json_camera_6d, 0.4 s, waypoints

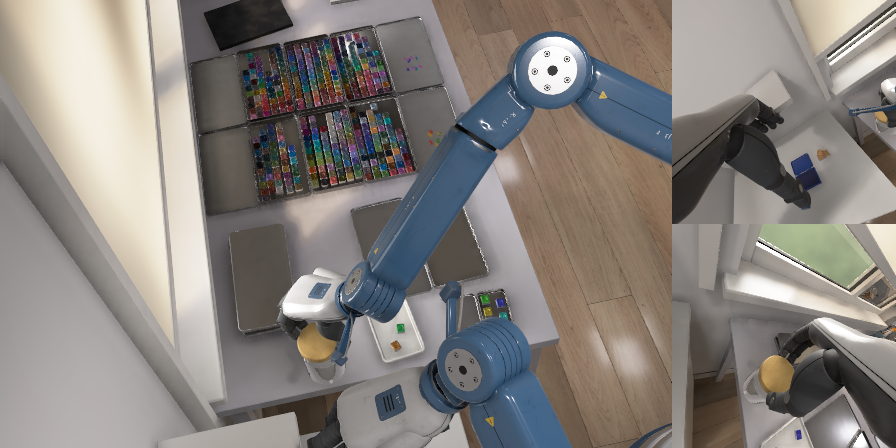R -33 216 1539, 10 56 83, -86 -37 35, 70, tips 22 20 177, 34 112 178, 9 110 178, -14 60 80, -31 60 73. L 65 294 1123, 10 55 83, 98 -21 2, 136, tips 22 15 175, 30 -149 177, 6 -149 178, -18 -150 173, -40 -147 146. Camera 1527, -10 -54 -83
{"right": {"position": [-0.033, 0.216, 1.539], "rotation": [-0.497, 0.745, -0.445, -0.863, -0.368, 0.347], "gripper": 0.070, "thumb": [0.022, 0.020, 0.177], "index": [0.034, 0.112, 0.178], "middle": [0.009, 0.110, 0.178], "ring": [-0.014, 0.060, 0.080], "little": [-0.031, 0.060, 0.073]}, "left": {"position": [0.065, 0.294, 1.123], "rotation": [-0.186, -0.811, 0.554, 0.978, -0.209, 0.022], "gripper": 0.136, "thumb": [0.022, 0.015, 0.175], "index": [0.030, -0.149, 0.177], "middle": [0.006, -0.149, 0.178], "ring": [-0.018, -0.150, 0.173], "little": [-0.040, -0.147, 0.146]}}

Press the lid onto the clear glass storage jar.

{"right": {"position": [-0.030, 0.221, 1.547], "rotation": [-0.497, 0.745, -0.445, -0.863, -0.368, 0.347], "gripper": 0.055, "thumb": [0.024, 0.060, 0.168], "index": [0.032, 0.090, 0.175], "middle": [0.009, 0.090, 0.172], "ring": [-0.015, 0.061, 0.079], "little": [-0.031, 0.060, 0.073]}, "left": {"position": [0.064, 0.294, 1.123], "rotation": [-0.185, -0.812, 0.554, 0.978, -0.208, 0.022], "gripper": 0.136, "thumb": [0.022, 0.015, 0.175], "index": [0.030, -0.149, 0.177], "middle": [0.006, -0.149, 0.178], "ring": [-0.018, -0.150, 0.173], "little": [-0.040, -0.147, 0.146]}}
